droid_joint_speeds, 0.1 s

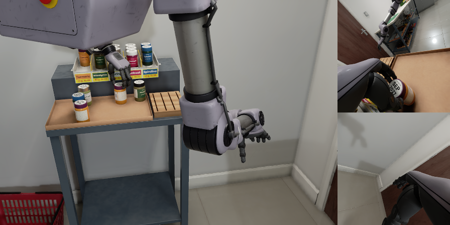R joints 3 6 72 164 28 -166, 513 -245 741, 18 -21 -96, 98 -6 20, 96, tips 15 -12 123, 26 105 124, 5 106 125, -16 106 122, -40 102 103. L joints 40 19 44 50 -98 -107, 532 361 873, 0 0 -100, 7 100 0, 47, tips 15 -15 124, 23 -78 126, 5 -78 125, -11 -40 66, -27 -38 59. Torso joints 560. Base. Camera -425 -476 1365, 76 46 -45, 51 -86 -2

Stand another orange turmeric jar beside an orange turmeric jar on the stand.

[0.00, 0.00, 0.00, 0.00, 0.00, 0.00, 0.00, 0.000, 0.000, 0.000, 0.000, 0.000, 0.000, 0.000, 0.000, 0.000, 0.000, 0.000, 0.000, 0.000, 0.000, 0.000, 0.01, 0.00, -0.01, 0.00, 0.00, 0.00, 0.56, 0.000, 0.016, 0.000, -0.002, -0.019, 0.000, 0.000, -0.018, 0.000, 0.000, 0.000, 0.000, 0.000, 0.000, 0.000, 0.000, 0.000, 0.000, 0.00]
